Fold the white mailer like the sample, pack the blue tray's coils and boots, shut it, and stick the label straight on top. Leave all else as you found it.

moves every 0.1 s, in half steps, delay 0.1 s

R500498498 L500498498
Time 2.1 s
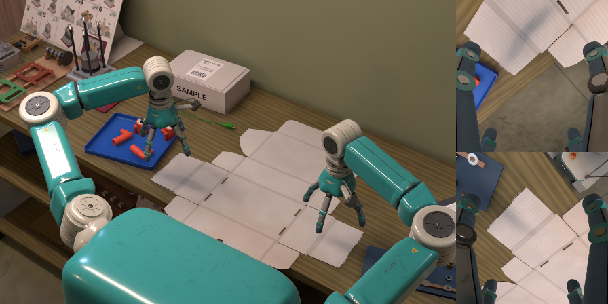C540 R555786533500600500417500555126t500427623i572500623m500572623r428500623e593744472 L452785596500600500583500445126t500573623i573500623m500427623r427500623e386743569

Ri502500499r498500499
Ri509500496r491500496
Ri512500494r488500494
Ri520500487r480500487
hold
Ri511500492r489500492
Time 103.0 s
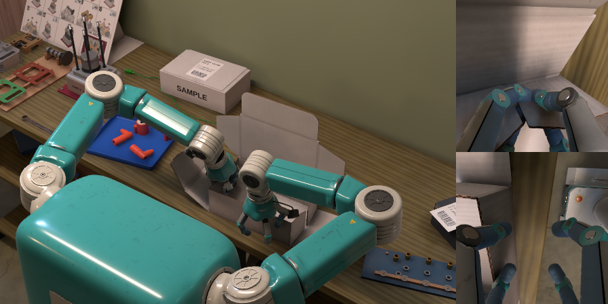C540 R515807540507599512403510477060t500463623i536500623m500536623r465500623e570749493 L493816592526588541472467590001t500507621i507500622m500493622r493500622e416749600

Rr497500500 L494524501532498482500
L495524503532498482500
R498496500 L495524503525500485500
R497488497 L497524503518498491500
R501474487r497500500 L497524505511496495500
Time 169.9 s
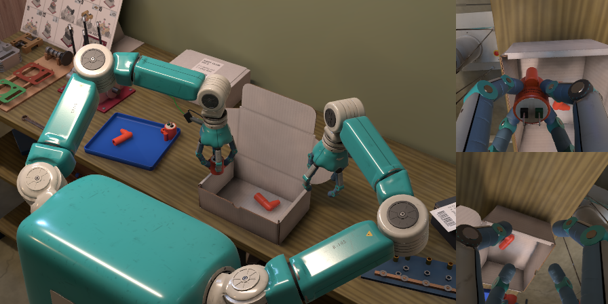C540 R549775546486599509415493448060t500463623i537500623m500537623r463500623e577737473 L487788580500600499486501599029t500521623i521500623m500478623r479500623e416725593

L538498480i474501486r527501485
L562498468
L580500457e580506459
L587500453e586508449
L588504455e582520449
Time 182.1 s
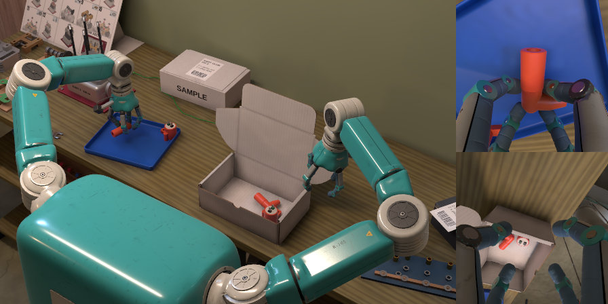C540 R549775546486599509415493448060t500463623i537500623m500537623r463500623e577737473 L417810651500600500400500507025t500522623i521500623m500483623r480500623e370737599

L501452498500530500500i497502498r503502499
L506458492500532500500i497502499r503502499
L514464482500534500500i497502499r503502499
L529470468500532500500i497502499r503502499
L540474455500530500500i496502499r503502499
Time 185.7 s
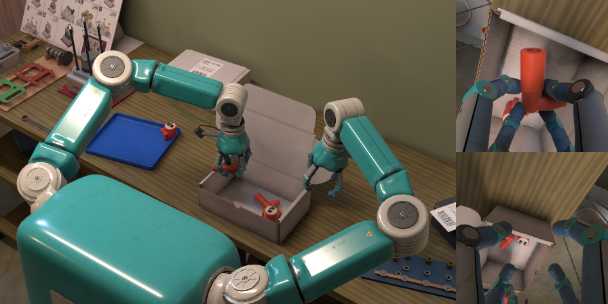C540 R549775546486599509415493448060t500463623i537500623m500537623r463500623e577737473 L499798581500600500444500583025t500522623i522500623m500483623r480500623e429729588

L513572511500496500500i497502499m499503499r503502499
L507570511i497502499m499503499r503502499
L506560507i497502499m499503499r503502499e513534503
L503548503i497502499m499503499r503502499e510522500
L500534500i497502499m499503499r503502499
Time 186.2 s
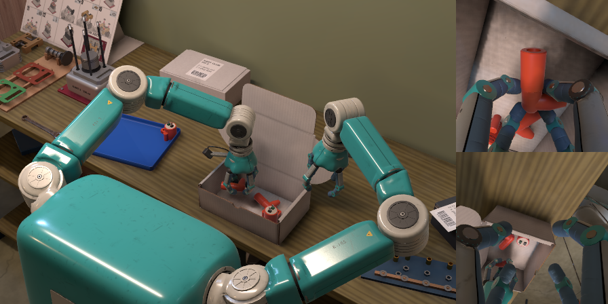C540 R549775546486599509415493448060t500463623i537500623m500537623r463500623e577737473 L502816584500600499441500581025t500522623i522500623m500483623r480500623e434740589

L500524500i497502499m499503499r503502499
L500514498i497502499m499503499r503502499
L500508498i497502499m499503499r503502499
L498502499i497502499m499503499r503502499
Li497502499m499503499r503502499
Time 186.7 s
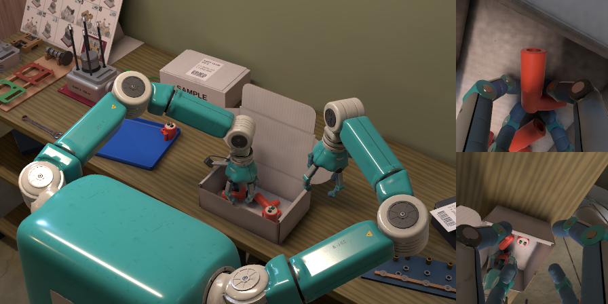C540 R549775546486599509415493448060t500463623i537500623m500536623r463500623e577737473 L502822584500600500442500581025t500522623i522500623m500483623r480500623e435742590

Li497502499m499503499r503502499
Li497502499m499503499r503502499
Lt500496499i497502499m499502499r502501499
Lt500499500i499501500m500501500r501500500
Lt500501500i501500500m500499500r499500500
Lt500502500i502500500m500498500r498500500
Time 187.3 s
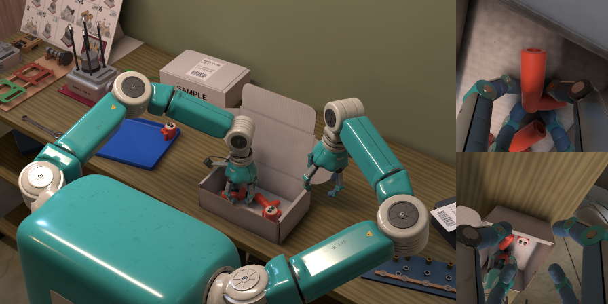C540 R549775546486599509415493448060t500463623i537500623m500537623r463500623e577737473 L502822584500600500442500581027t500523624i522500623m500482624r479500623e435742590

Lt500503500i504500500m500496500r496500500
Lt500504500i505500500m500495500r496500500
Lt500506500i507500500m500490500r493500500
L500498498t500504500r494500500
Lr494500500
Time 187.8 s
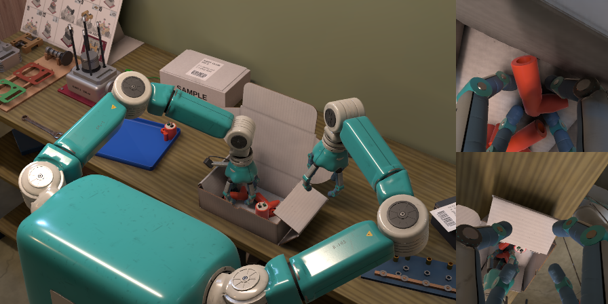C540 R549775546486599509415493448060t500463623i537500623m500537623r463500623e577737473 L502822584500600500442500581041t500529624i529500623m500474623r472500623e435742590

Li501500500r498500500
L498496500i499500500
L498488500t500501499r501500500
L500476500
L500460498
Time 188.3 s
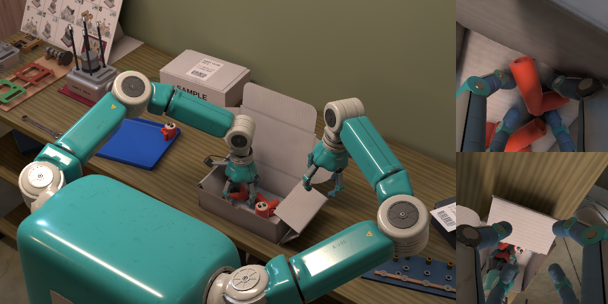C540 R549775546486599509415493448060t500463623i537500623m500537623r463500623e577737473 L502820584500600500442500581045t500530623i529500623m500471624r470500623e435741590

L497444497
L494430493
L491420490t500500501e484454494
L490424486e483454492
L490432486e485460491
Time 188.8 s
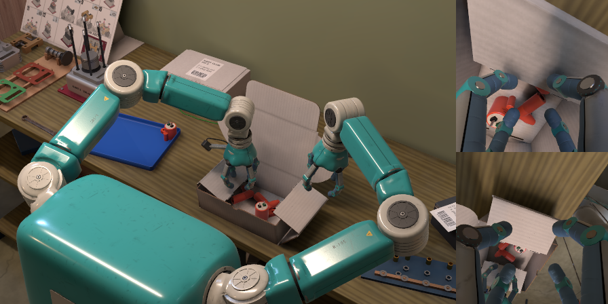C540 R549775546486599509415493448060t500463623i537500623m500537623r463500623e577737473 L501802582500600500441500581045t500530623i529500623m500471624r470500623e431731588

L491450488500502500500
L494464493
L497482495
hold
hold
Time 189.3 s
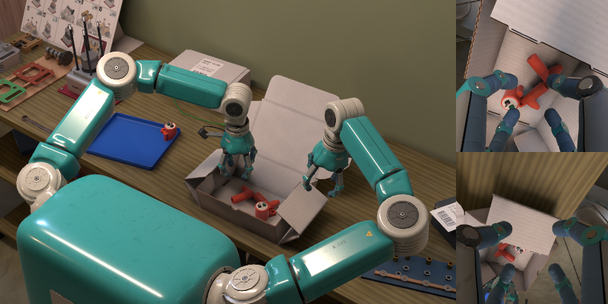C540 R549775546486599509415493448060t500463623i537500623m500537623r463500623e577737473 L500794581500600500442500581045t500530624i529500623m500471624r470500623e429727588

hold
hold
hold
L500502498500490500500t500501500i502500500m500498500r499500500
L500510498502478501500
L500520498505464503500
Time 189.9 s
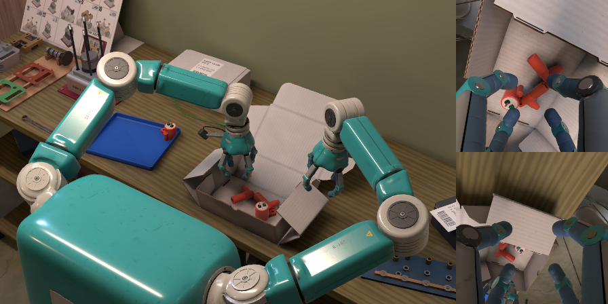C540 R549775546486599509415493448060t500463623i537500623m500537623r463500623e577737473 L500795581500600500438500578046t500530624i530500623m500470624r470500623e429727587

L500526498505452505500
L500528498505444505500e519500487
L500530498505442505500e521498484
L500532498505448505500
L498536500505458503500
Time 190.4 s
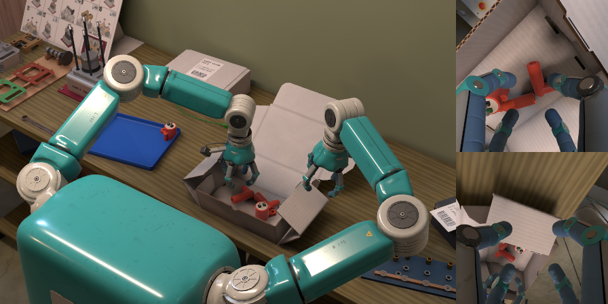C540 R549775546486599509415493448060t500463623i537500623m500537623r463500623e577737473 L500802580496600503412494546048t500531624i531500623m500469624r470500623e433727585

L494542501502474501500
L492544502500486502500
L492544502
L494540501
L496532501
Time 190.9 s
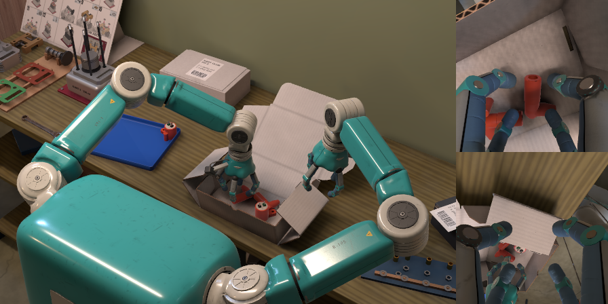C540 R549775546486599509415493448060t500463623i537500623m500536623r463500623e577737473 L499815581493600504403492525048t500531624i531500623m500469624r470500623e436734586

L498524500e506508499
L500518498e506508499
L500510498e504506499
L500504498
hold
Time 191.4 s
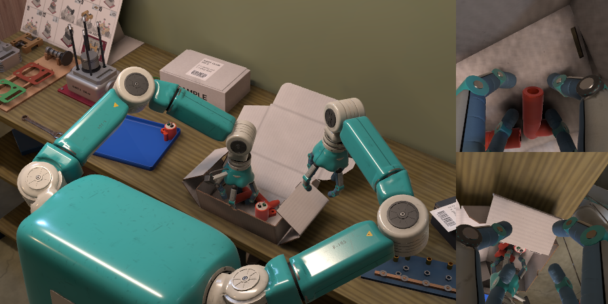C540 R549775546486599509415493448060t500463623i537500623m500537623r463500623e577737473 L498821582493600504404492525048t500531624i531500623m500469623r470500623e438736586

hold
Lt500495500i496500500m500505500r505500500
Lt500494500i495500500
Lt500494500i495500500m500506500r505500500
Lt500494500i495500500m500506500r506500500
Lt500494500i495500500m500506500r506500500
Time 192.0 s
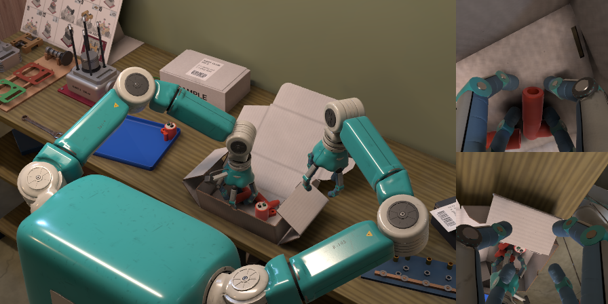C540 R549775546486599509415493448060t500463623i537500623m500537623r463500623e577737473 L498821582493600504404492525036t500524624i526500623m500475623r474500623e438736586

Lt500494500i495500500m500506500r506500500
Lt500494500i495500500m500501500r501500500
Lt500499499i495500500
Li495500500r500500499
Li494500500
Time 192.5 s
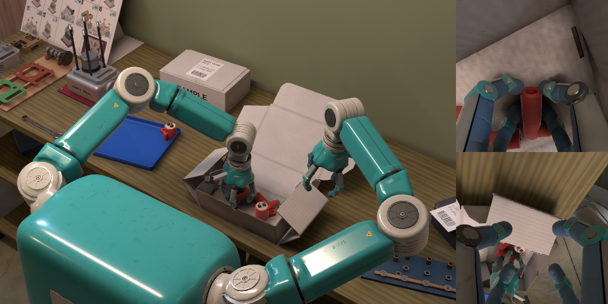C540 R549775546486599509415493448060t500463623i537500623m500536623r463500623e577737473 L498821582493600504404492525029t500519624i520500623m500477624r477500624e438736586

Lt500495499i496500498m500506498r506500498
Lt500494498i495500497m500508497r508500497
hold
Lr507500498
Lt500497499
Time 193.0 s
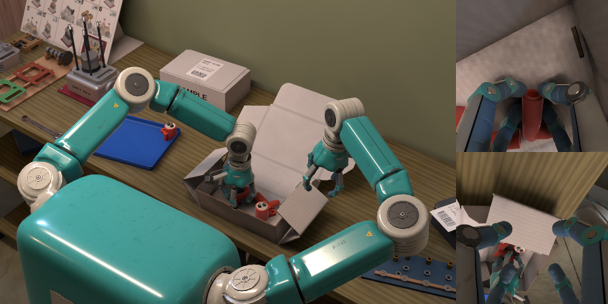C540 R549775546486599509415493448060t500463623i537500623m500537623r463500623e577737473 L498821582493600504404492525025t500517623i517500622m500479623r478500623e438736586

Li497500499m500506498
hold
hold
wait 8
L499498496
L500498492i498499499m501506498
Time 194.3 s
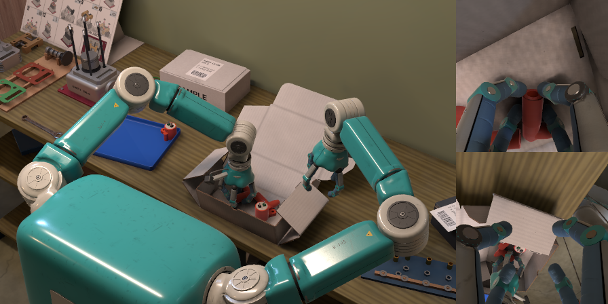C540 R549775546486599509415493448060t500463623i537500623m500537623r463500623e577737473 L498821582493600504404492525025t500517623i517500623m500479623r478500623e438736585

L501496487
L502496485
L502496483
L501496481
L502498485
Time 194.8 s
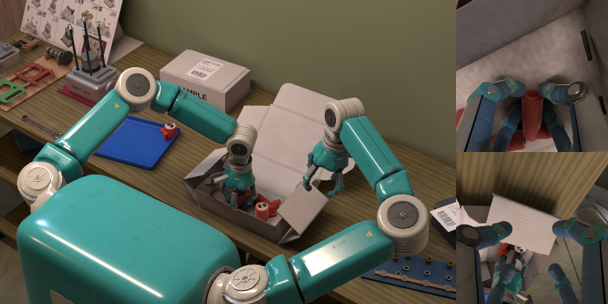C540 R549775546486599509415493448060t500463623i537500623m500537623r463500623e577737473 L499821578493600504404492525025t500517623i517500623m500479623r478500623e439735584

L501498489
hold
hold
hold
Lt500498499i499500500m501503499r503500499
Lt500501500i499500500m500501500r501500500
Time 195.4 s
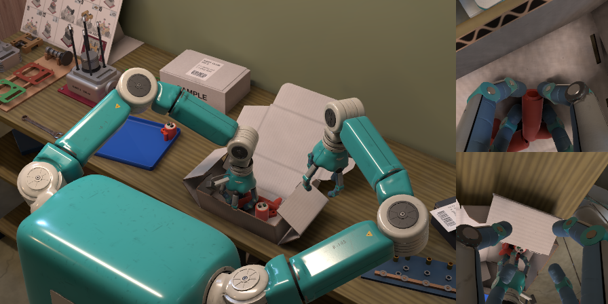C540 R549775546486599509415493448060t500463623i537500623m500536623r463500623e577737473 L499821577493600504404492525025t500517623i517500623m500478623r478500623e439735584

Lt500502500i502500500m500498500r498500500
Lt500503500i503500500m500497500r497500500
Lt500504500i504500500m500496500r496500500
Lt500509500i509500500m500493500r493500500
Lt500516500i516500500m500486499r486500499
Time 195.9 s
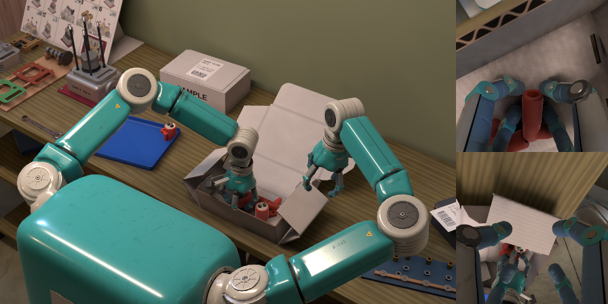C540 R549775546486599509415493448060t500463623i537500623m500537623r463500623e577737473 L499821577493600504404492525033t500522623i521500623m500475624r475500624e439735584

Lm500489499r490500499
Li510500500
Lm500496500
Lr499500500
hold
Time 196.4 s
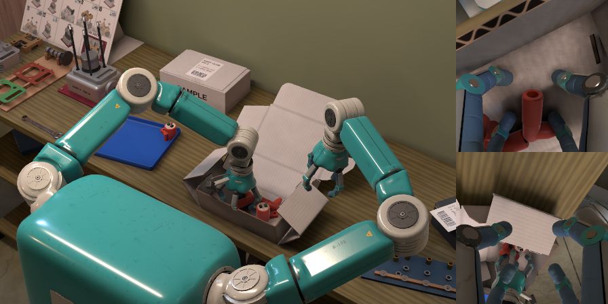C540 R549775546486599509415493448060t500463623i537500623m500536623r463500623e577737473 L499821577493600504404492525059t500536623i536500623m500463623r464500623e439735584

hold
L500496498
L500490498
L500480498
L500466498
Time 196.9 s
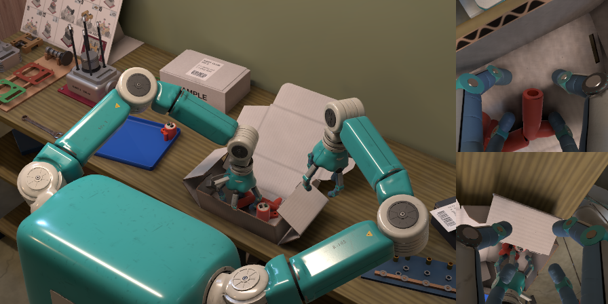C540 R549775546486599509415493448060t500463623i537500623m500537623r463500623e577737473 L500820576493600504404492525060t500537623i537500623m500462623r464500623e439734584

L500450500m500501500
L501446498500508500500
L503450497500518498500e492474494
L508462492500532498500
L514474488498548499500
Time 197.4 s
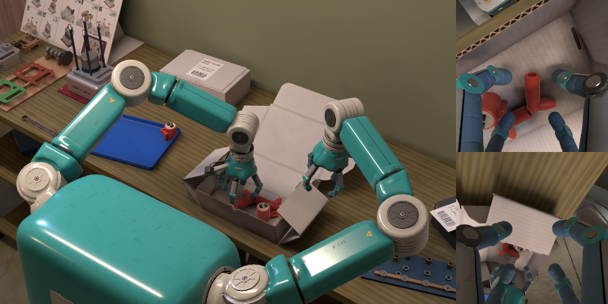C540 R549775546486599509415493448060t500463623i537500623m500537623r463500623e577737473 L501808576494600505408493538060t500537623i537500623m500463623r464500623e437729583

L519484487496560499500
L521488484496564499500
L521490484497566497500e508510498
L521490484497568497500e509508496
L521488484495568497500e512514497
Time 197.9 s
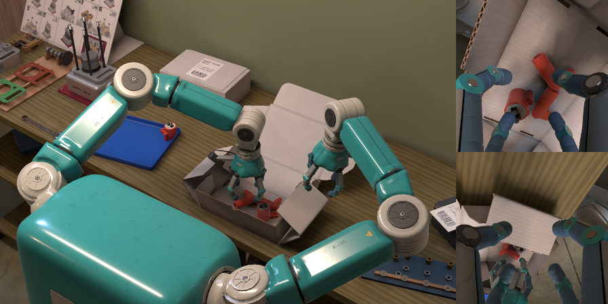C540 R549775546486599509415493448060t500463623i537500623m500537623r463500623e577737473 L507805572498600503445496583060t500537623i537500623m500463623r464500623e439732583

L521490484496568499500e512518497
L519490485497566497500e510514498
L517490485497560497500e510514498
L516490488498550499500e509512496
L511494493498536499500e509508496
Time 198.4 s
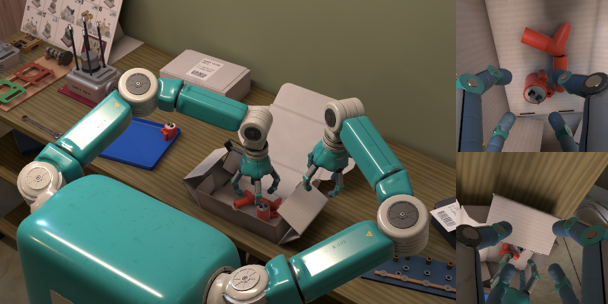C540 R549775546486599509415493448060t500463623i537500623m500537623r463500623e577737473 L512803569500600500499500600060t500537623i537500623m500463623r464500623e442736582

L505496495498520499500e502504500
L501496498500508500500
hold
hold
hold
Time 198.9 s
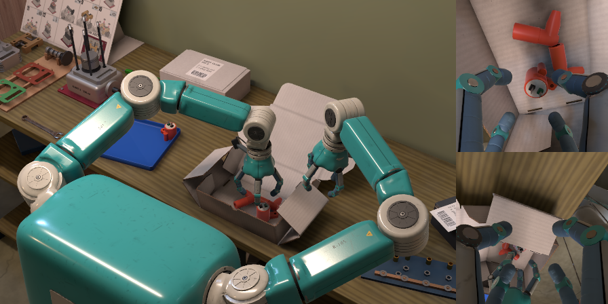C540 R549775546486599509415493448060t500463623i537500623m500537623r463500623e577737473 L513803568499600500508500600060t500537623i537500623m500463623r464500623e443736581

L501502498500504500500
L507510494500508500500
L511520493500512500500
L511526495500512498500
L507532496500510498500
L503532497
